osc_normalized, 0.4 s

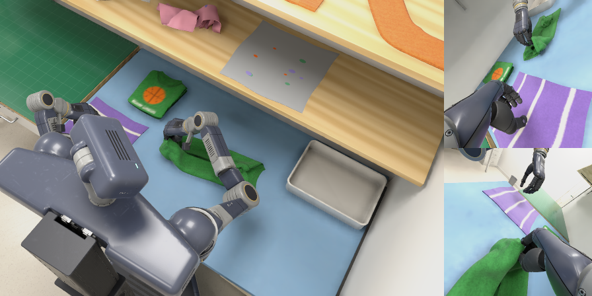R 470 122 860, -1 6 -100, -14 99 6, 0, tips 11 57 117, 21 53 124, 2 52 124, -13 50 122, -27 52 109. L 335 411 902, 0 0 -100, -83 56 0, 27, tips 15 -26 124, 21 -67 125, 4 -68 125, -12 -68 122, -28 -70 110. Base. Camera -202 -395 2224, 47 22 -86, 50 -87 6

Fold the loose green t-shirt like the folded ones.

[-0.027, 0.115, -0.125, -0.052, -0.003, 0.001, 1.00, 0.000, 0.000, 0.000, 0.000, 0.000, 0.000, 0.000, 0.000, 0.000, 0.000, 0.000, 0.000, 0.000, 0.000, 0.000, 0.000, 0.000, 0.000, 0.000, 0.000, 0.000, 0.44, 0.000, 0.000, 0.000, 0.000, 0.000, 0.000, 0.000, 0.000, 0.000, 0.000, 0.000, 0.000, 0.000, 0.000, 0.000, 0.000, 0.000, 0.000]
